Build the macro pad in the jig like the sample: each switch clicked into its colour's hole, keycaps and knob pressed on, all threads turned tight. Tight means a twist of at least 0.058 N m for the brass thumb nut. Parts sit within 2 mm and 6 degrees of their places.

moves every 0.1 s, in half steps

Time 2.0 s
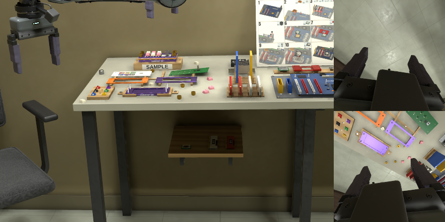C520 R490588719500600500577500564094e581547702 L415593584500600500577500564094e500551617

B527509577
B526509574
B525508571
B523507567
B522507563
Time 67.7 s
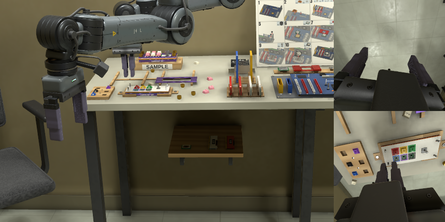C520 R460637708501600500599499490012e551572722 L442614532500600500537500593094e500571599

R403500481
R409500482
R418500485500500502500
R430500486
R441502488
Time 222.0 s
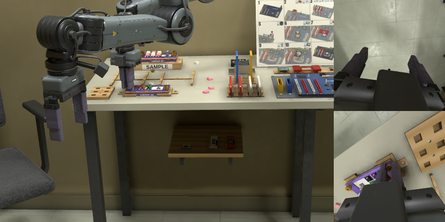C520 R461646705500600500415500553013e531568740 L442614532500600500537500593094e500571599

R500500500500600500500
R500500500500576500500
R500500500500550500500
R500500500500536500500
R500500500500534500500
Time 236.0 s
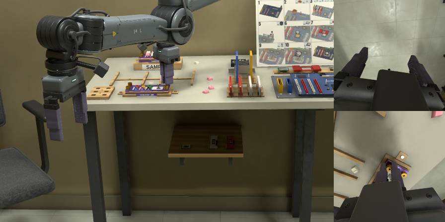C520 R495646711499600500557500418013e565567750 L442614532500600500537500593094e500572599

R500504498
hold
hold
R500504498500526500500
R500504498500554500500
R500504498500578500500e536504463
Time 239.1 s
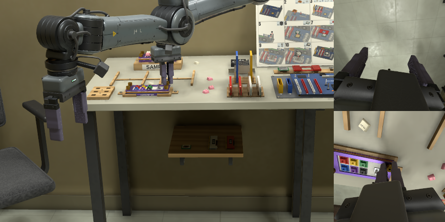C520 R495646711500600501598500520013e572566698 L442614532500600500537500593094e500572599

R501502496498600500500e502498500
R501502496498598500500e502498498
R501502496498588500500e502500498
R499502496498572500500e501498496
R499502496498542500500
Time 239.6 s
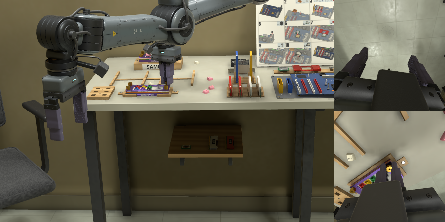C520 R495646711500600500585500447013e572566698 L442614532500600500537500593094e500571599

hold
hold
R500500498500500500500
hold
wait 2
R500500498498496500510
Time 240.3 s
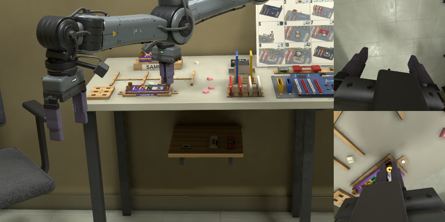C520 R495646711500600500582500442013e572566698 L442614532500600500537500593094e500571599

R499502496498490500508
R499502496500468500500
R499502496500440500500
R498502498500414500500
R498500502500396500500
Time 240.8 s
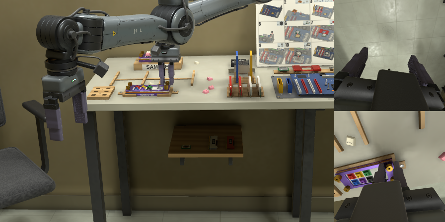C520 R495647710500600500598500482021e575567707 L442614531500600500537500593094e500571599

R501498504500390500500
R500498500498390500500
R500500498498388500500
R500500500500388500500
R500500500500390500500
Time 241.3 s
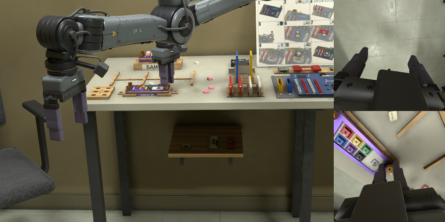C520 R495646711500600501553500585021e580567722 L442614532500600500537500593094e500571599

R500500500498390500500
R500500498498388500500
R500500500500388500500
R498500500500390502500
R498500500500390500500
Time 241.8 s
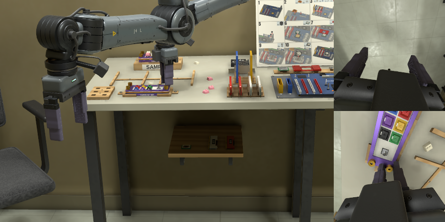C520 R495646711499600500450499586021e580567731 L442614532500600500537500593094e500571599

R500500498500388500500
R500500500500388500500
R502500500500390498500
R500500500500390498500
R500500498500388500500
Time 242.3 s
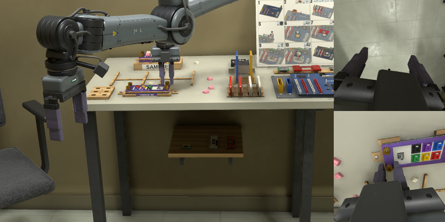C520 R495646711500600500400500507021e574567739 L442614532500600500537500593094e500571599

R500500500500388500500
R500500500500388500500
R500500498498390498500
R500500500500390498500
R500500500500390500500
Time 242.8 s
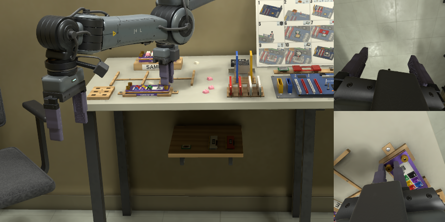C520 R495646711499600500448500415021e562566753 L442614532500600500537500593094e500571599

R500502502500390500500
R500502500500388500500e445480545
R500500498500388500500
R502500498500388498500
R500500500500390498500
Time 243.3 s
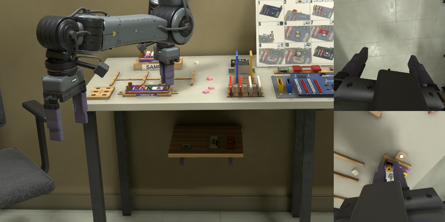C520 R495646711500600500551500414021e546560766 L442614532500600500537500593094e501571599

R498500502500390500500e456476526
R500500500500388500500
R502500498500390500500
R498500500500402500500
R498498500500422500500
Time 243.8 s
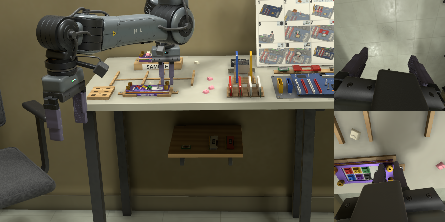C520 R495646711499600500600501500021e533553773 L442614532500600500537500593094e500571599

R500500500500456500500
R502500500500486498500
hold
hold
R500500500500502500486
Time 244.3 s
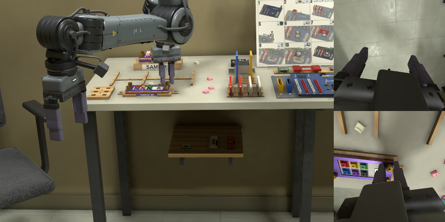C520 R495646711500600500598500520021e531552774 L442614532500600500537500593094e500571599

R500500500500508500500
R500500500500530500500
R500500500500556500500
R500500500500580500500
R500500500500596500500
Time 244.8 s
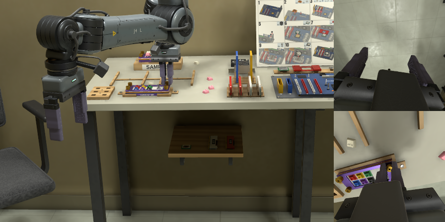C520 R495646711500600500595500470013e535554772 L442614532500600500537500593094e500571599

R500500498500604500500
R500500498500606502500
R500500498500606502500e551524476
R500500498498606500500
R500500498498606500500
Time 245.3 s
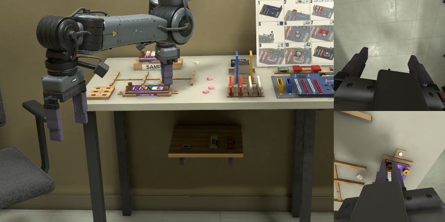C520 R495646711499600500524500403013e547560766 L442614532500600500537500593094e500571599

R500500500500606500500
R500500500500604500500e553522456
R500500500500604500500
R500500498500606500500
R500500498498606500500
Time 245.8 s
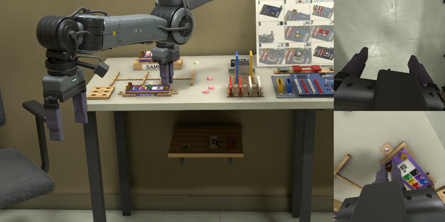C520 R495646711500600500438500422013e561566754 L442614532500600500537500593094e500571599

R500500500498606500500
R500500500500604500500
R500500500500604500500
R500500498500604500500
R500500498500606500500
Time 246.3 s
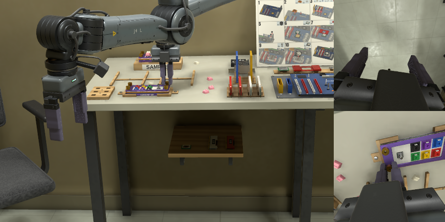C520 R495646711500600500403499523013e573567741 L442614532500600500537500593094e500571599

R500500498498606500500
R500500498498604500500
R500500498500604500500
R500500498500604500500
R500500498498604500500
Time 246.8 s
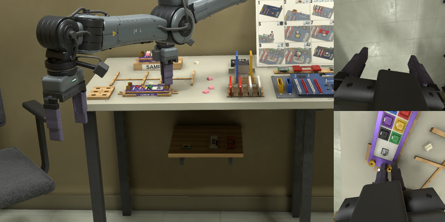C520 R495646711500600500469500595013e579567732 L442614532500600500537500593094e500571599

R500500498498604500500
R500500498500606500500
R499500496500606500500
R499500496498604500500
R499500496498604500500
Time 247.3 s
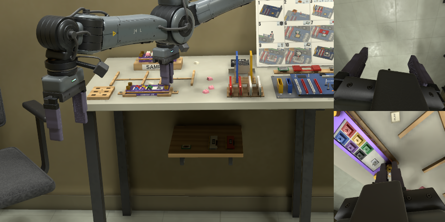C520 R495646711499600500557500582013e581567724 L442614532500600500537500593094e500571599

R499500496500606500500
R499500496500606500500
R499500496498604500500
R499500496498604500500
R499500496498602500500
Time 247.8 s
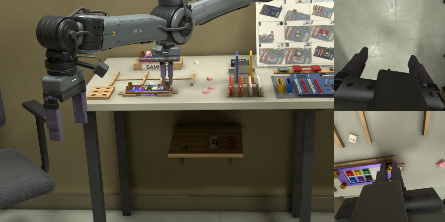C520 R495646711500600500599500484013e578567712 L442614532500600500537500593094e500571599

R499500496500590500500
R499500496500574500500
R499500496498542500500
hold
R499500496500500500500
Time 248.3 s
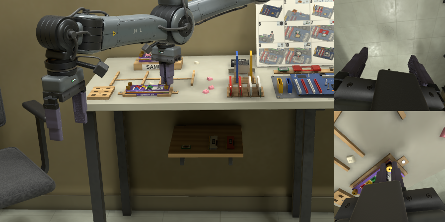C520 R495646711500600500581500442013e574566701 L441614532500600500537500593094e500571599

hold
hold
R499500496500496500510
R499500496500488500508
R499500496500466500500
R499500496500438500500
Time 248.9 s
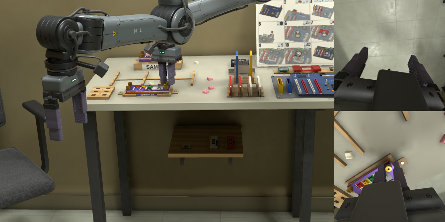C520 R495647711500600500587500451021e575567704 L442614532500600500537500593094e500571599

R496498501500412502500
R494498503500396502500
R498498500500388500500
R500500498500386500500
R500500498500388500500
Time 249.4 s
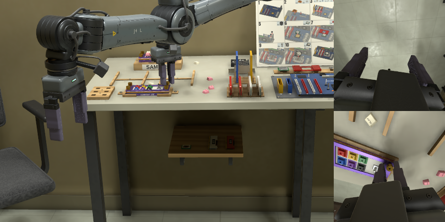C520 R495646711500600500583500555021e579567719 L442614532500600500537500593094e500571599

R500500498500390500500
R500500500500390500500
R500500500498388500500
R498500500498388500500
R498500498500390500500
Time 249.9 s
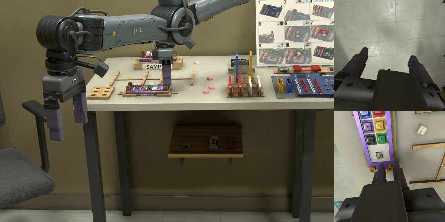C520 R495646711499600500490500600021e581567728 L442614532500600500537500593094e500571599

R500500500500390500500
R502500500500388500500
R500500500500388500500
R500500500500388500500
R500500498500390500500
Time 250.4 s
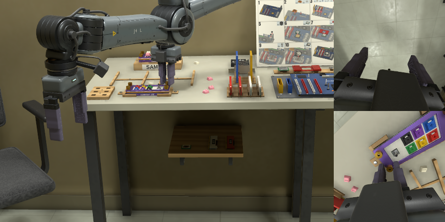C520 R495646711499600500407499538021e576567737 L442614532500600500537500593094e500571599

R500500498500390500500
R500500500500388500500
R500500500500388498500
R500500500500390498500
R500500498500390500500
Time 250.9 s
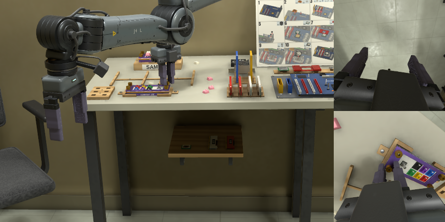C520 R495646711499600500423499436021e565567749 L442614532500600500537500593094e500571599

R500500500500390500500
R500500502500390500500e446484549
R500500500500390500500
R500500498500388500500
R500500500500388498500e447478534
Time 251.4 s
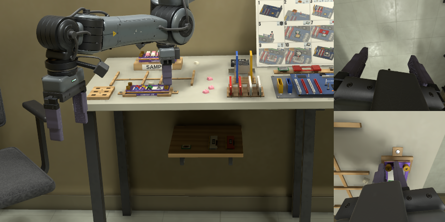C520 R495646711499600500521500402021e550561764 L442614532500600500537500593094e501571599

R500500500500388498500
R500500500500390500500
R500500500500390500500
R500500500500388500500
R500500500500390500500e460478517
